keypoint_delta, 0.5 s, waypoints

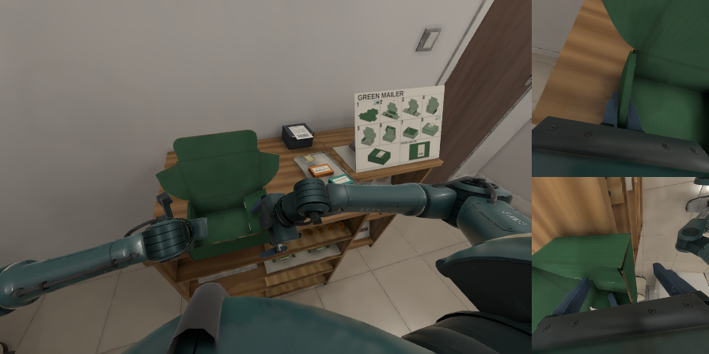R -17 445 276, -50 85 18, 25 34 -91, 110. L -211 470 302, -15 78 61, 97 -1 25, 9. Base. Head -15 42. Camera 499, 0 67 74, 100 0 0

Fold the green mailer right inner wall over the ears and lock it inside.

R498503505499509486595522560 L499503498498499500506499503
